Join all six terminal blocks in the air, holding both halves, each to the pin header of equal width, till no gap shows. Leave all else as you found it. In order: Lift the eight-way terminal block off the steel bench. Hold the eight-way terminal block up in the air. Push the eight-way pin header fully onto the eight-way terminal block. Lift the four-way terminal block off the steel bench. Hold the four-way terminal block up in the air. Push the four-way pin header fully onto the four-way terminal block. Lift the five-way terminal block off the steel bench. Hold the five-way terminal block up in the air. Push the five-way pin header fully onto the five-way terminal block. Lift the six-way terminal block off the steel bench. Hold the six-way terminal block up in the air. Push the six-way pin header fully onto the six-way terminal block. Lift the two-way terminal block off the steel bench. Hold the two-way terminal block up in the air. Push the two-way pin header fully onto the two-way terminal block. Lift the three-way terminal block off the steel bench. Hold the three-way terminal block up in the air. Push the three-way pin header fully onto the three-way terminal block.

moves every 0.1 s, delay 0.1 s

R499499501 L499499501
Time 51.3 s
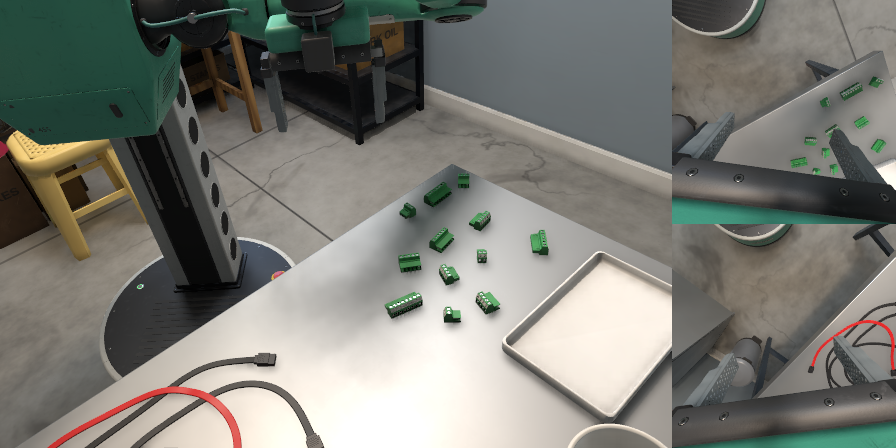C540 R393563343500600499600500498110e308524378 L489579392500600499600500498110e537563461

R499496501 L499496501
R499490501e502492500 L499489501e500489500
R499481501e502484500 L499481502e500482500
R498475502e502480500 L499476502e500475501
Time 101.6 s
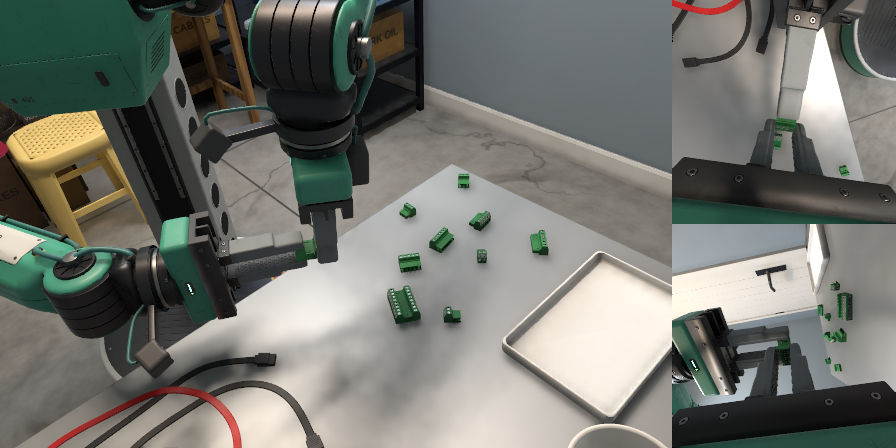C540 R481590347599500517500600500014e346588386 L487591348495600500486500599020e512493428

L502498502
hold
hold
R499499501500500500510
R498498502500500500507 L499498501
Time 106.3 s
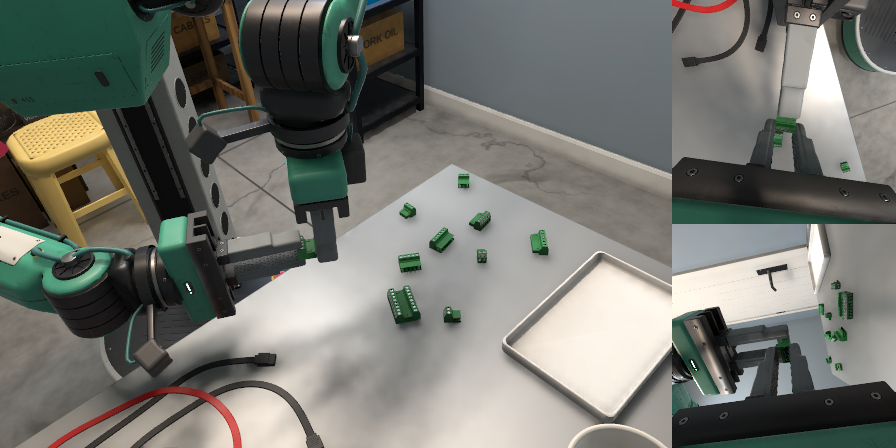C540 R480589348599500517500600500014e345588386 L486591348497600500488500599020e511492428

hold
hold
R499499501
L500498501
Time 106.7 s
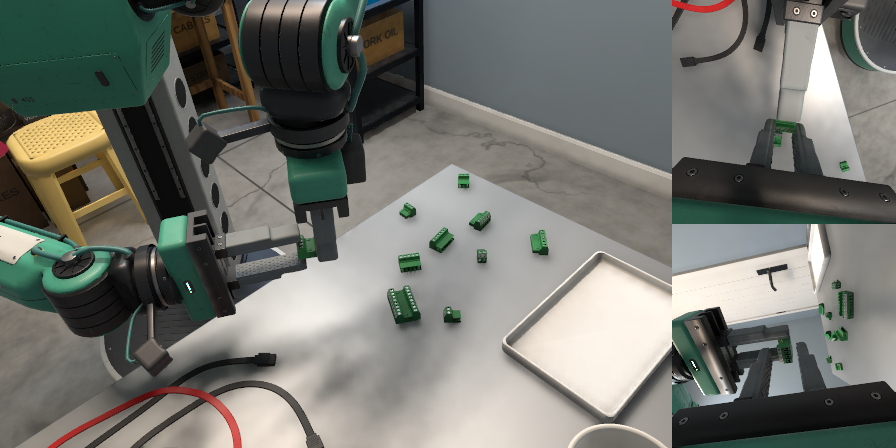C540 R480589348599500517500600500029e345588386 L486591348497600500489499599020e511492428

L507499502
L516501503
L530506506
L543512510500499499500e517514513
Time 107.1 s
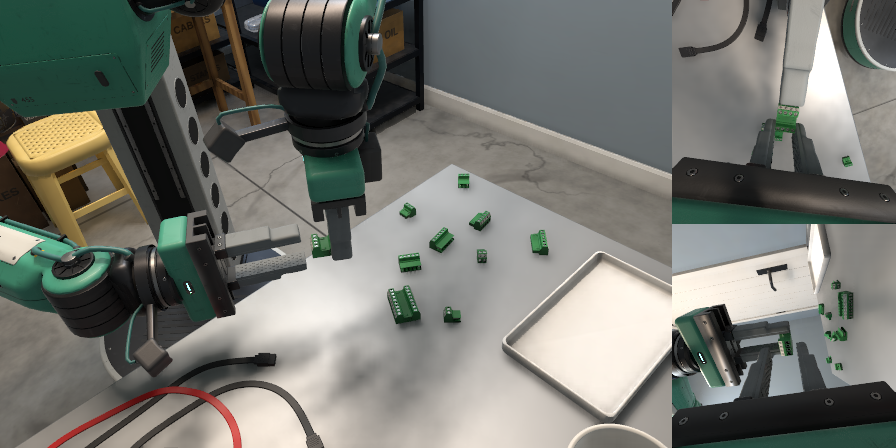C540 R480589348599500517500600500029e345588386 L494592350497600500489499599020e515495431

L550519514e518517514
L550524516500500498500
L547528515
L540529513500500498500
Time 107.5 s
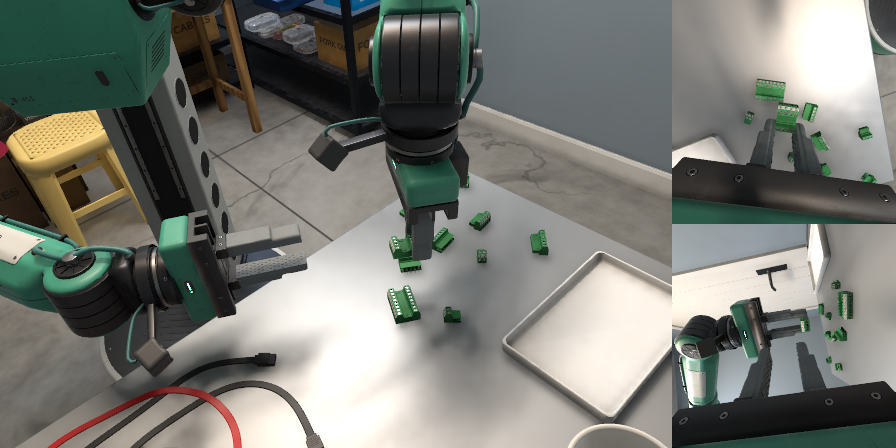C540 R480589348599500517500600500029e345588386 L516603356498600500488499599020e523504438

L527530510500500498500
L514528506
L505520503
L501512502
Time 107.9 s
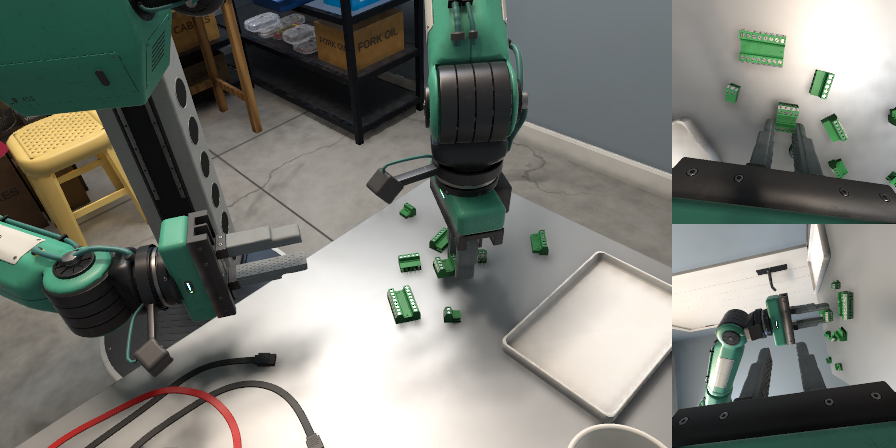C540 R480590348599500517500600500029e345588386 L524615359500600501488499599020e526510438

L499505502
L499500501
hold
hold
L499499501500500500520
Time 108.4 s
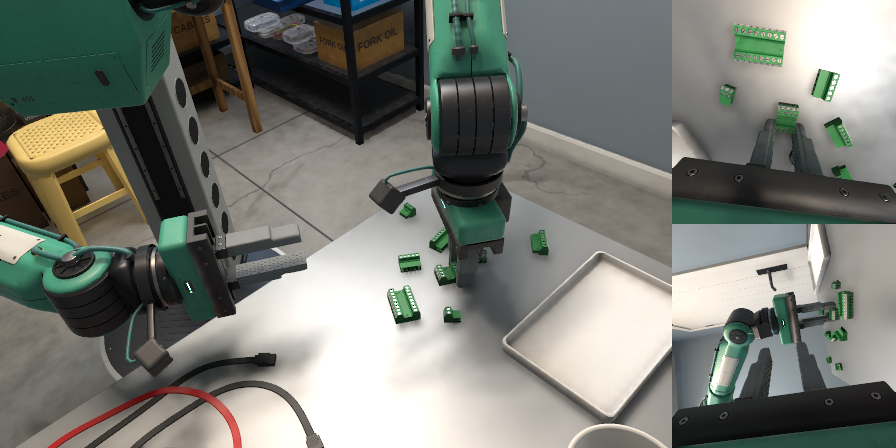C540 R480589348599500517500600500029e345588386 L524617359500600500488500599020e526511437

hold
hold
hold
L499494501
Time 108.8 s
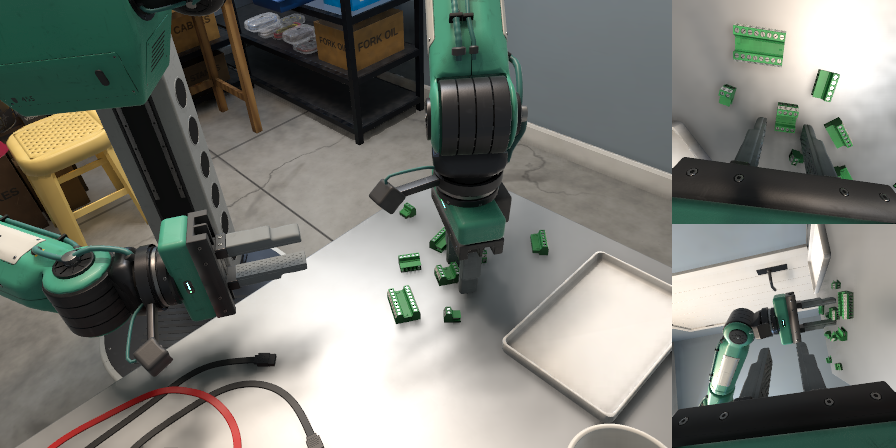C540 R480589348599500517500600500029e345588386 L524617359500600501488499599040e526511437

L499486502
L502478510500508500500e502493514
L507474524500522500500e509497531
L511477535500533500500e513503542
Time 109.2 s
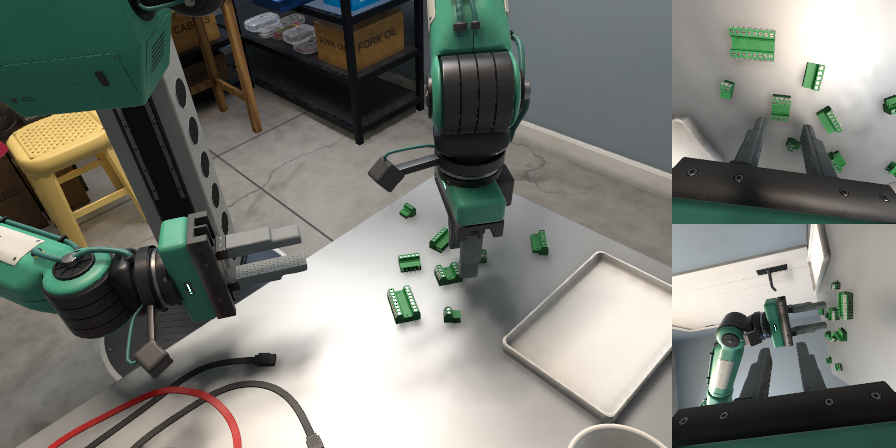C540 R480589347598499517500600501029e345588386 L526609364500600500504500600040e528509446

L513487540500539500500e511505543
L513496540500539500500e506501536
L511501535501533500500
L508503527501525500500
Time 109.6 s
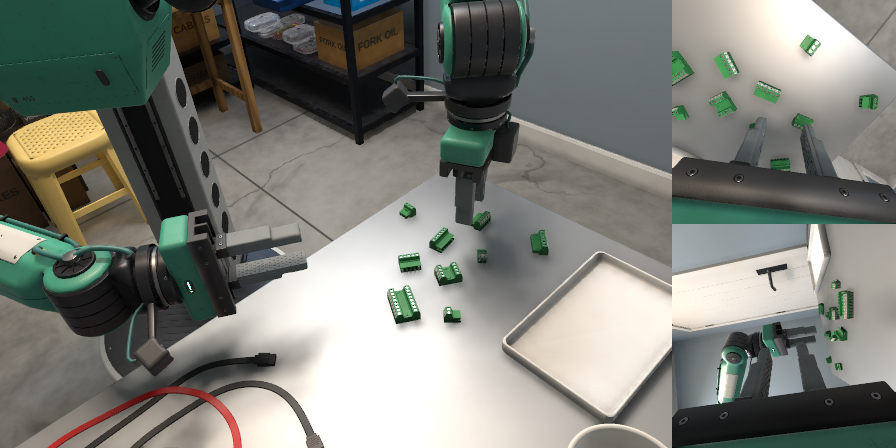C540 R480589348599500517500600500029e345588386 L531607380500600499556501583040e530508463

L504506516501515500500
L502507508501506499500
R499499501
L499500501500500500500
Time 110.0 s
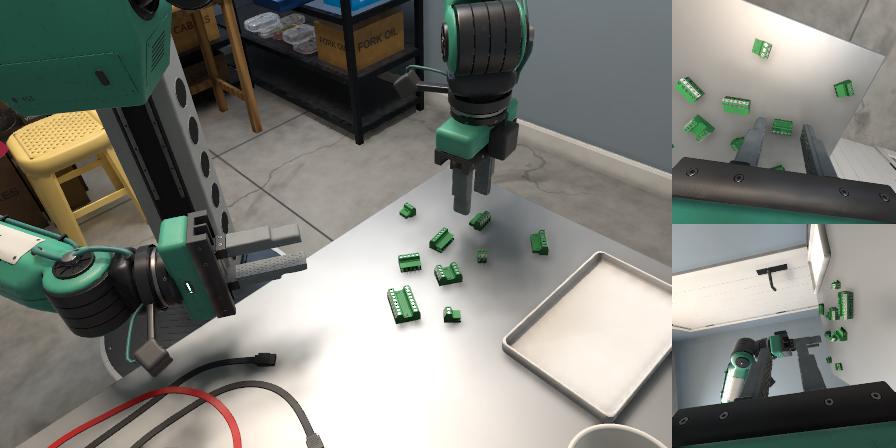C540 R480590348599500517500600500029e345588386 L532610384500600501567499574040e530508465

L499498501
hold
L499500501
L499505500
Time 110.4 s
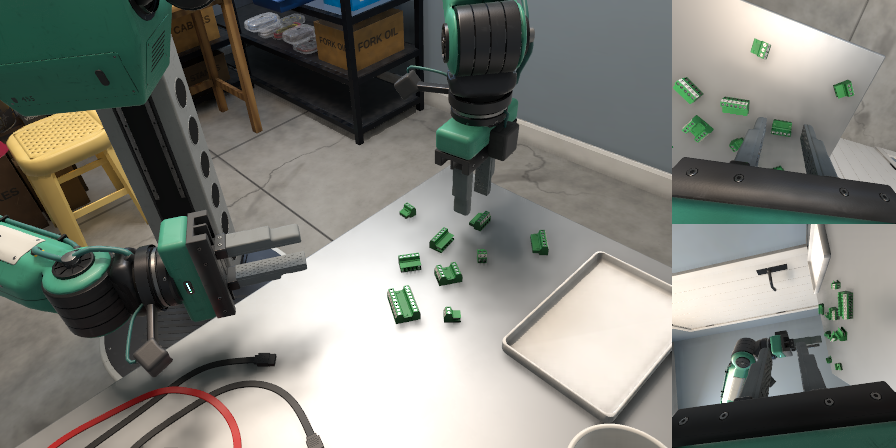C540 R480589348599500517500600500029e345588386 L532610384500600500567500574040e530508466

L499510500
L500513501
L500513501
L499509502
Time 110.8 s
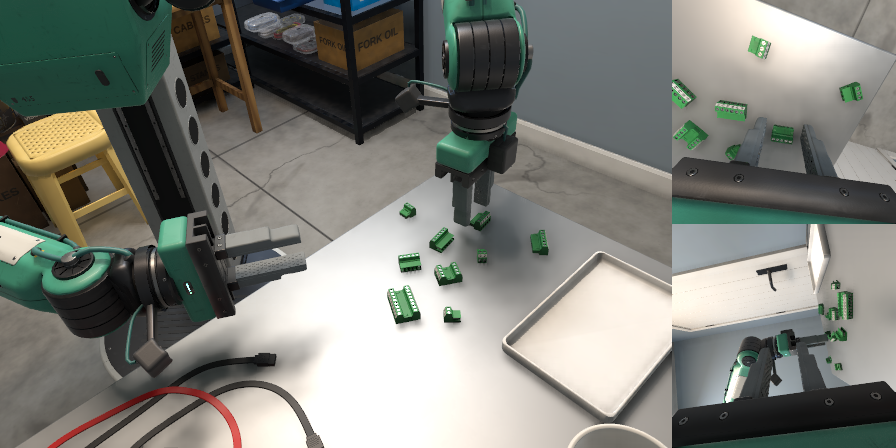C540 R480590348599500517500600500029e345588386 L533615384500600500567500574040e532512464

L499504501
L499500501
hold
hold
L499499501499501500460
